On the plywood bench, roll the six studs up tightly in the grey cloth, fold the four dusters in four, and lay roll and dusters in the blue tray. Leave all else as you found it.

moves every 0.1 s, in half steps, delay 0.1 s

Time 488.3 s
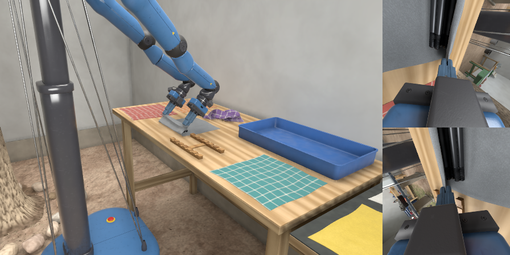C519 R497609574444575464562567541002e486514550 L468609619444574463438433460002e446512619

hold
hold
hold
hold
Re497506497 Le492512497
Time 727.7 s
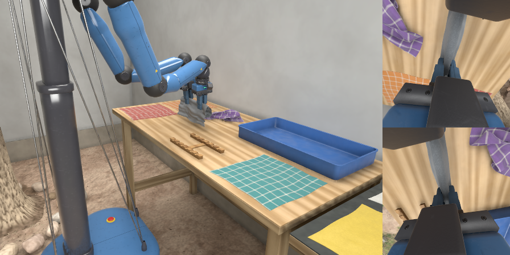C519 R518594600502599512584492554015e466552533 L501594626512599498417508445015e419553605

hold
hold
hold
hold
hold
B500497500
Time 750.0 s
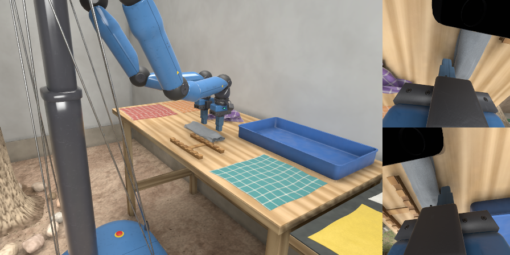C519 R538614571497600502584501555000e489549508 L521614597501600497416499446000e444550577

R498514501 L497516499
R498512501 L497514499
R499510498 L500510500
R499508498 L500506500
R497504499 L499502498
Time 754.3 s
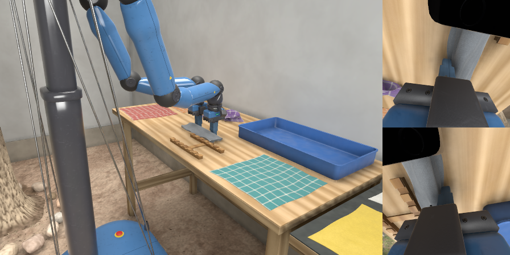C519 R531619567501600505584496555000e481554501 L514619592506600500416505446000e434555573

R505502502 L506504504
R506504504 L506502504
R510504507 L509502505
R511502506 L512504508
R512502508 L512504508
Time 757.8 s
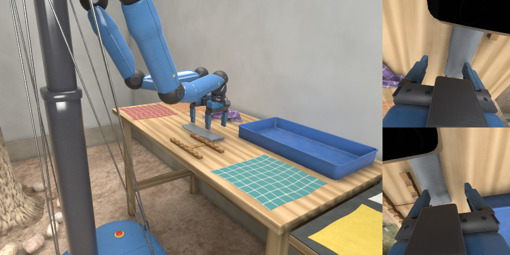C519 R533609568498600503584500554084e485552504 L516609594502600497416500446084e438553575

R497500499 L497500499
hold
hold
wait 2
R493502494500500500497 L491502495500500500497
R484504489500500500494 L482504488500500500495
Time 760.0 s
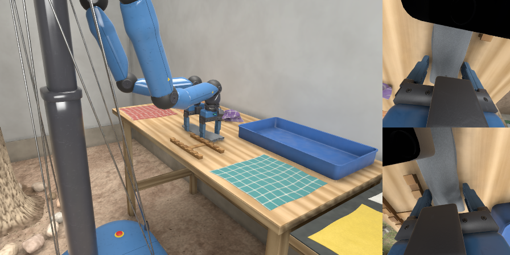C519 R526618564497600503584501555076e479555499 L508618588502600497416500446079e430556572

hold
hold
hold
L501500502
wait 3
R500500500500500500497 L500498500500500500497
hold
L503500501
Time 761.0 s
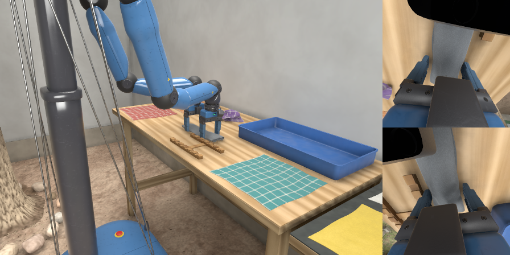C519 R526618564497600503584501555076e479555499 L509618589502600497416500446079e430556572

L503500501500500500497
L500500500
hold
R500498500500500500497 L500500500500500500497
hold
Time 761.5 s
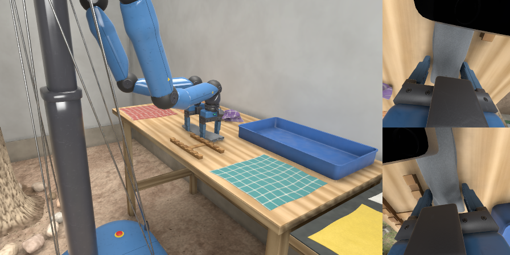C519 R526618564497600503584501555073e479555499 L509619589502600497416500446074e430556572

R500500500 L503500501500500500497
hold
R500500500500500500497 L501498502500500500497
hold
R500500500500500500497 L503500501500500500497
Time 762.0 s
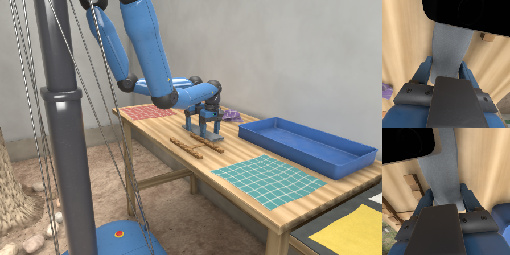C519 R526618563497600503584501555068e479555499 L509618589502600497416500446065e431556572

hold
R500500500500500500497 L500500500
hold
R500500500500500500497 L500500500500500500497
hold
hold
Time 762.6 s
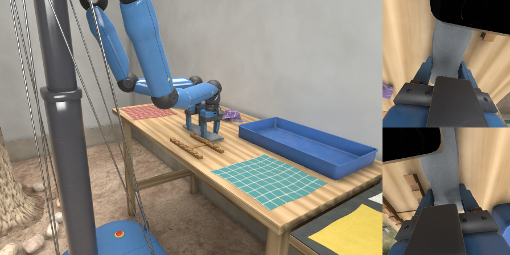C519 R526618563497600503584501555062e479555499 L509618589502600497416500446062e431556572

L503500501
hold
hold
L500500500
hold
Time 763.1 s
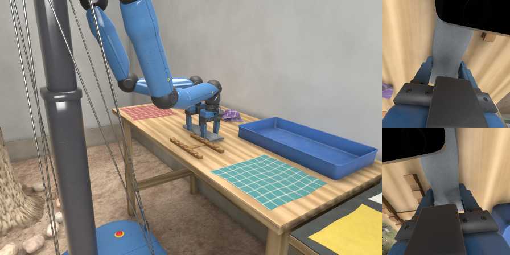C519 R526618563497600503584501555062e479555499 L509618589501600497416499446062e431556572

hold
hold
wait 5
R501502502
hold
hold
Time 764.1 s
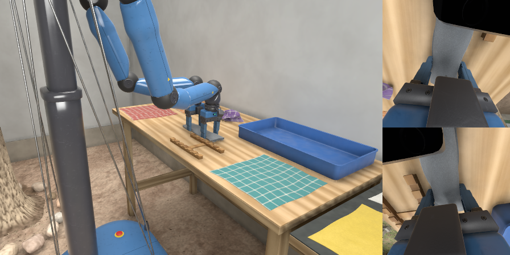C519 R526618563497600503584501555062e479555499 L509619589501600497416500445062e431556572

hold
B500507500
B500520500
B500533500
B500543500
R493500510 B500549500
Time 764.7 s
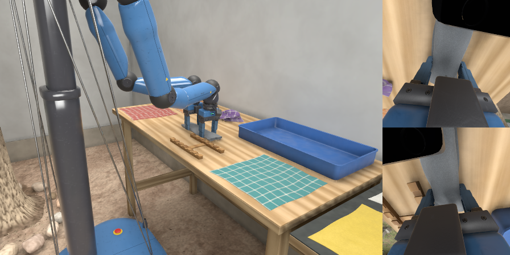C519 R523619569496600503584501555062e475555505 L506618594501600498416500446062e427556579

B500549500
B500544500
B500535500
B500524500
B500510500
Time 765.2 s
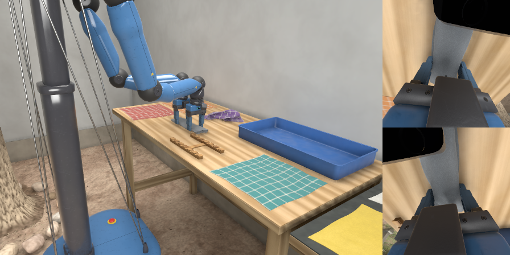C519 R508619591497600502584501555062e462555526 L492619617502600497416500446062e414556599

hold
hold
hold
hold
hold
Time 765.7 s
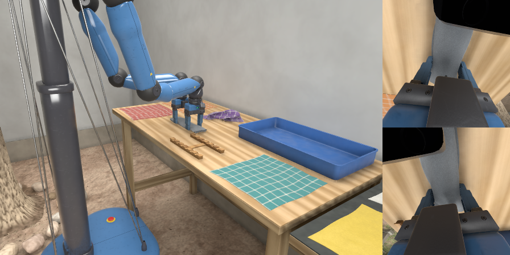C519 R508619593497600503584501555062e461555528 L491618618501600497416500445062e412556602

hold
hold
hold
hold
R503500503 L503500503
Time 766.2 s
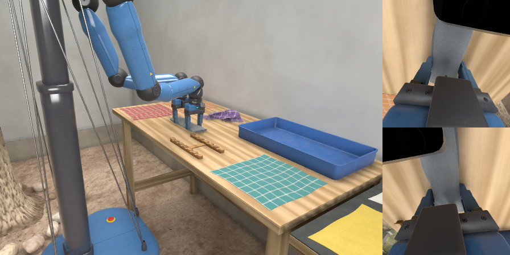C519 R507619593497600503584501555062e461555528 L491618619502600497416500446062e412556602

R509500505 L509500505
R515500509 L515500509
R518500512 L518500512
R521500513 L521500513
R522500515 L522500515
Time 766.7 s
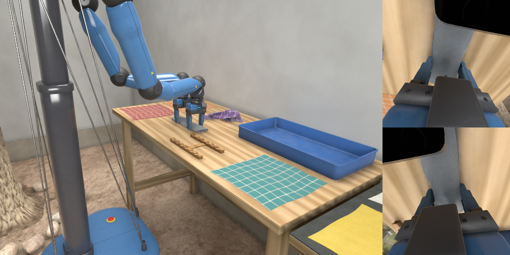C519 R510618594497600503584501555062e463554531 L493619620501600497416499446062e415555603

R524500516 L524500516
R525500517 L525500517
R525500517 L525500517
R525502517 L527500517
R527502517 L527500517
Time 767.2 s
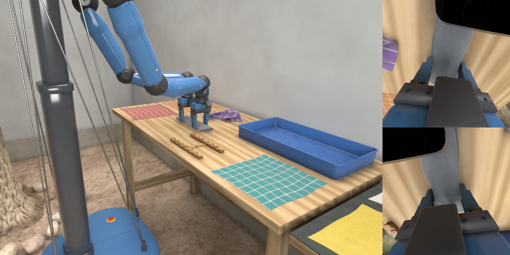C519 R516619599497600503584502555062e468551536 L500619624501600497416499446062e422551605

R527500517 L525500517
R524500516 L524500516
R522502515 L522500515
R519500514 L519500514
R518500512 L518500512
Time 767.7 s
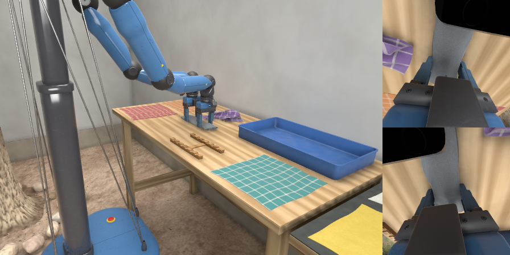C519 R523619603496600502584502555062e474546542 L506619629501600497416499446062e430547608

R516502511 L516500511
R512502508 L512500508
hold
L503500501
hold
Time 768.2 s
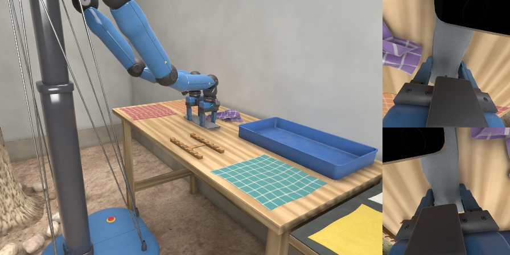C519 R526619605497600503584502555062e477543545 L510619631501600497416499446062e434544610

hold
R500502500500500500508 L500500500500500500508
hold
hold
hold
hold
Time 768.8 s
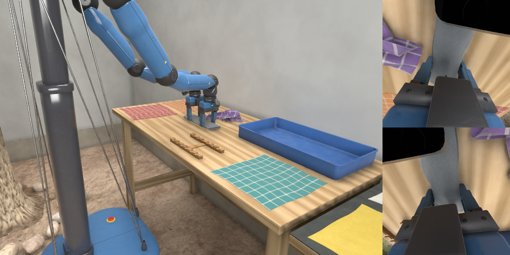C519 R526619605496600503584502555062e477543545 L510619631501600497416499445062e434544610

R500500500
hold
hold
R500496500 L500496500
R500492500 L500492500
R500488500500500500503 L500488500500500500503
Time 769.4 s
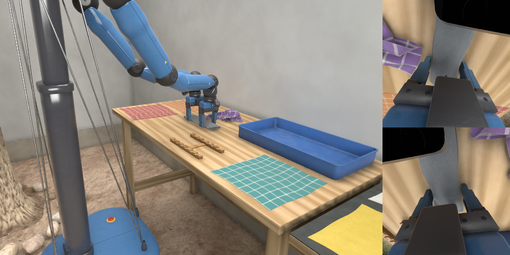C519 R526619605497600503584501555070e477543545 L510618631501600497416500446070e434544610

R500482500 L500484500
R500482500500500500504 L500482500500500500504
R500486500 L500484500
R497490499 L497490497
R494496496 L494496496
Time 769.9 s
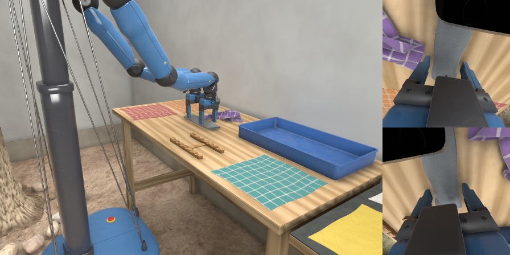C519 R526615605497600503584501555074e477544544 L510614631502600497416500446074e433544610

R490500493 L490500493
R487500490 L487502490
R485500491 L484500489
R485502491 L485502491
R488502492 L488502492
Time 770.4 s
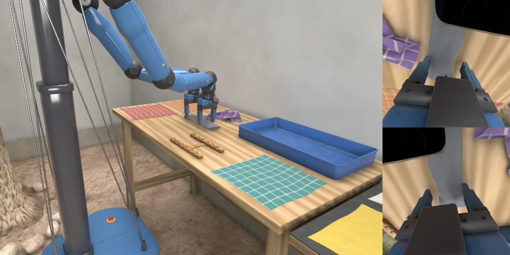C519 R524614604497600503584501555074e474546542 L507614629501600497416499446074e430547608

R490504493 L491504495
R494504496 L494506496
R494506496 L494506496
R494504496 L494504496
R491502495 L491500495
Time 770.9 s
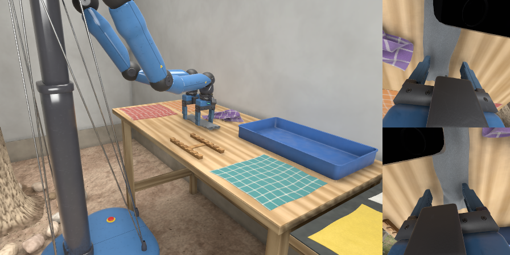C519 R521615602497600503584501555074e472548540 L505615628501600497416500446074e427549607

R488502492 L489500494
R488502492 L489500494
R488502492 L488500492
R487500490 L490500491
R487500490 L487502490
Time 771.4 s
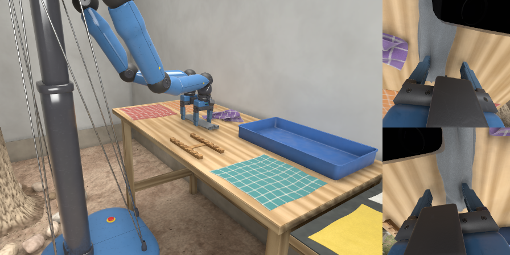C519 R519616600497600503584501555074e470550538 L502615626502600497416500446074e424550606

R485500491 L484500489
R483500490 L484500489
R482502488 L483500490
R484502488 L482502488
R484500488 L484502488
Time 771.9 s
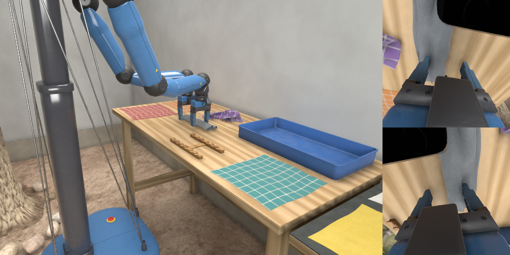C519 R515616598497600503584501555074e466552534 L498615624502600497416500446074e420553604

R482500488 L482502488
R482502488 L483500490
R484502488 L483500490
R484500488 L482502488
R482500488 L482500488
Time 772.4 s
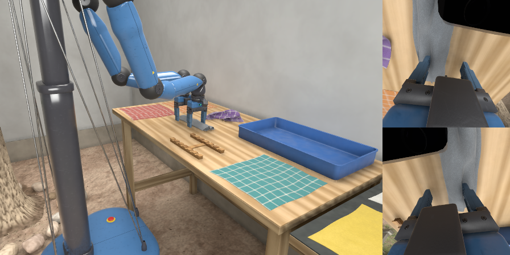C519 R510616595497600503584501555074e463554530 L494615621502600497416500446074e415555603

R482500488 L482500488
R484500489 L483500490
R484500489 L484502489
R484500489 L484502489
R484500489 L484500489
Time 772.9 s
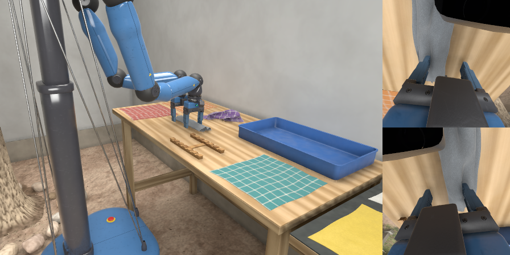C519 R506615592497600503584501555074e459556527 L489616618502600497416500446074e410556601

R485500491 L485500491
R486500493 L485500491
R488500492 L488500492
R488500492 L488500492
R490500493 L489500494
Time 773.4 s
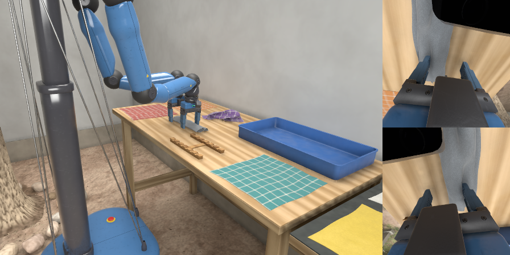C519 R502615590497600503584501555074e456557524 L486615615502600497416500446074e407558600

R490500493 L490502493
L494500496
R497500497 L497500497
hold
hold
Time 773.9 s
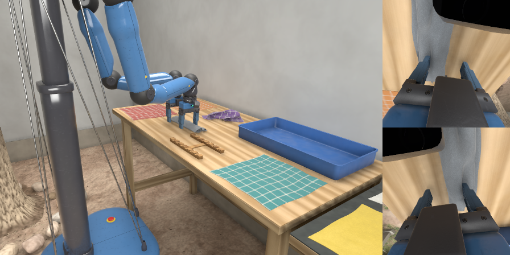C519 R501615588497600503584501555074e455558522 L484615614502600497416500446074e405558599

hold
hold
R500494500 L500494500
R501488502 L501488502
R503482503 L503480503
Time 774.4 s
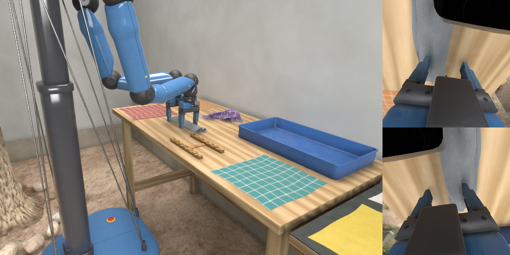C519 R501615588497600503584501555074e455558522 L484615614501600497416500446074e405558599

R503480503 L505476502
R505480502 L505478502
R506482504500500500497 L504482505
R505486507498500501500 L505486507
R504490509497500503490 L504490509500500500494
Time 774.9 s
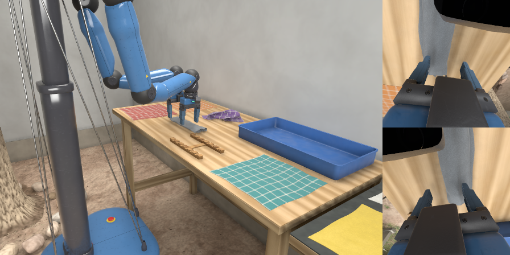C519 R502610589496600503584502555074e456557524 L485609615501600497416500446074e406558600

R503494512496500506500 L502492514
R505494515494500507482 L500492520500500500489
R504492520495500509500 L499492522
R502494519495500509494 L499492527503500501493
R502496519493500510500 L498492529
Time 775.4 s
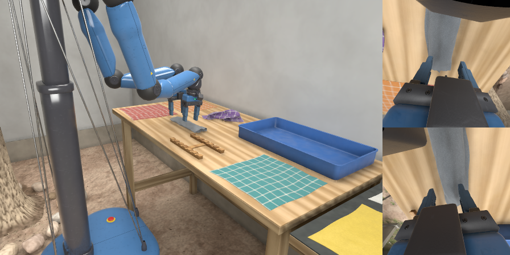C519 R503608593490599498583509554050e461555530 L485607620501600497416500446056e408557601

R502496519493500510495 L496492530503500501492
R504498518495500509500 L495492533
R502502519495498509495 L495494533501500502494
R503504521494498507500 L497496532
R503504521494500507495 L497496532502500499494
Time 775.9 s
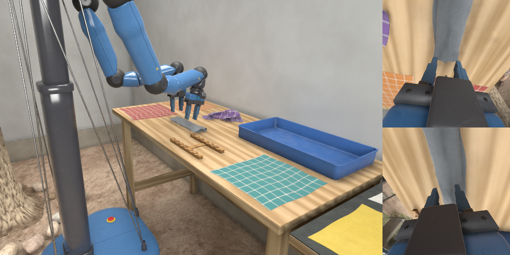C519 R504608599482598492582520554040e467550538 L484605629500600499416499446042e409557603

R503504521494500507500 L495496528502500499500
R501506522494500507496 L495496524501500502496
R501506522494500507500 L496496521
R503506521492500508496 L497498519
R503508521494500507500 L498500510
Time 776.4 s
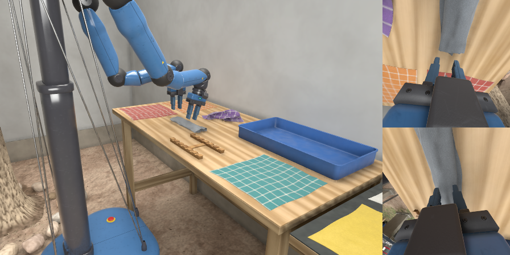C519 R504610605475596486580529553027e472544547 L483604636500600499416499446032e410556606

R502508519494500507500
R501506517495500504500
R500506515495500504496
R501506513
R502504510499500503500 L500500500
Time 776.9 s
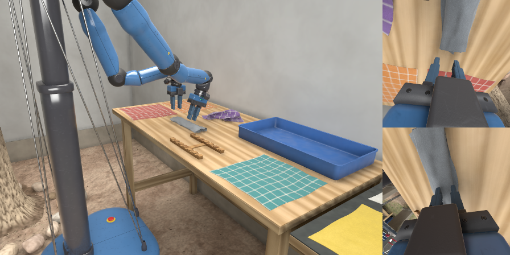C519 R504612610469593481578536551023e479533557 L483605637500600499416499446032e410556606

R500502504
hold
hold
R499502498
R497506499498500501500
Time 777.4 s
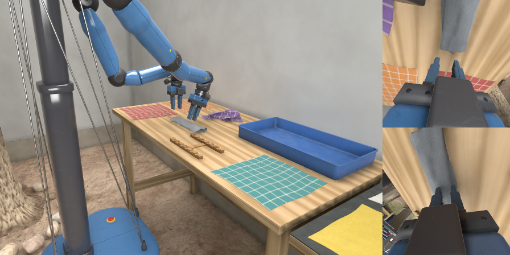C519 R505613610469593481578537551023e481530560 L483605637500600499416499446032e410556606

R497508499
R497510499
R497512497
R497510497
R497510497
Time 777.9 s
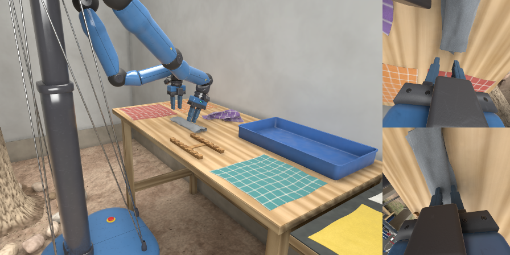C519 R504616610468593480578538550023e481528562 L483605637500600499416499446032e410556606

R497510499498500501500
R497510499
R497508497
R497508497
hold
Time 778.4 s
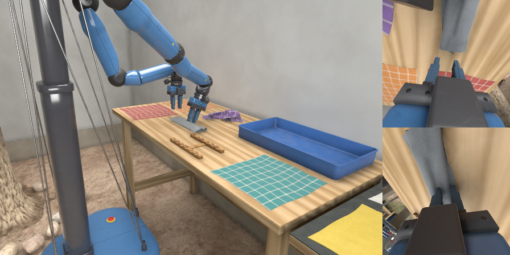C519 R504617610468592479577538550023e484522565 L483605637500600499416499446032e410556606

hold
hold
R494506496501500502504
R493506494501500502508
R493504494
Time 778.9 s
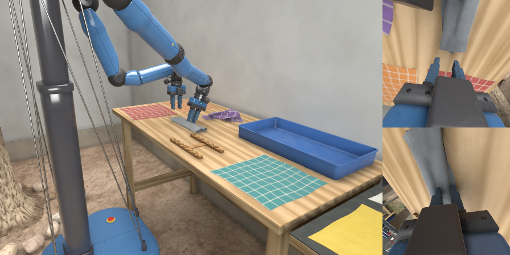C519 R503617610468592479577538550023e483523565 L483605637500600499416499446032e410556606

R492504492500500500511
R493508494501500497500
R493508494502500495504
R490508493504500494500
R492508492504500494505
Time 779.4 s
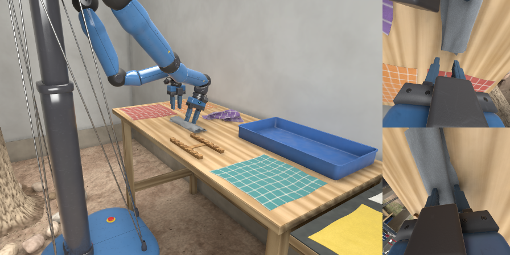C519 R502617609471594481579535551039e479531559 L483605637500600499416499446032e410556606

R492508492503500497500
R493508494503500497505
R490508493503500497500
R492508492503500497505
R492508492501500497500
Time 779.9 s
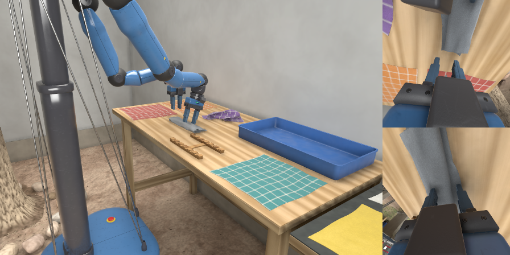C519 R501617608476596485580529552051e474539553 L483605637500600499416499446032e410556606

R492508492501500497504
R492508492501500497500
R490508493503500497505
R490508493503500497500
R492508492503500497505
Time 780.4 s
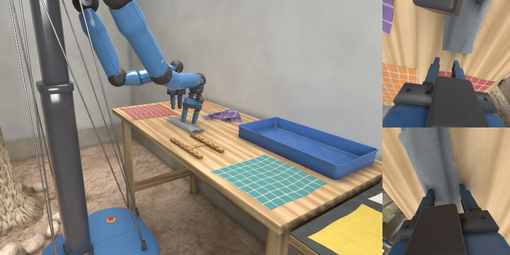C519 R500617608478597486581526553060e471543550 L483605637500600499416499446032e410556606

R492506492503500497500
R490506491503500497504
hold
R492508492500500496505
R492506492502500495500
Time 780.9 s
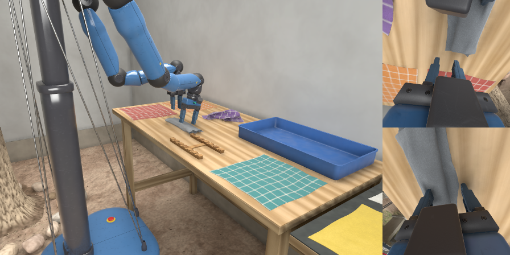C519 R499617607481597488581522554073e469545547 L483605637500600499416499446032e410556606

R490506493503500497504
R490506493
R492508492501500497505
R492506492503500497500
R492506492503500497504
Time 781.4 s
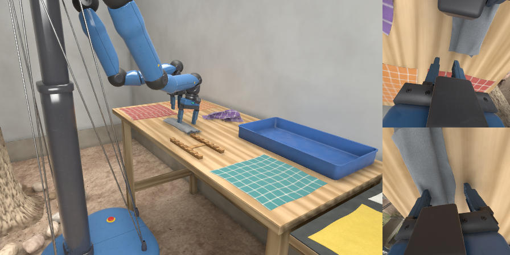C519 R498617606484598490582519554081e467547545 L483605637500600499416499446032e410556606

R492508492
R492506492501500497505
R490506493
R490506493501500497504
R492506492503500497500
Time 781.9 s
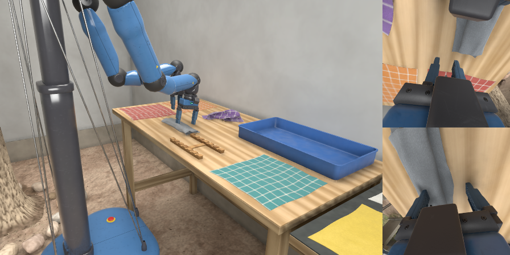C519 R497617606485598491582517554093e465549543 L483605637500600499416499446032e410556606

R492506492
hold
hold
hold
R496500495501500497500
R496492495500500496496
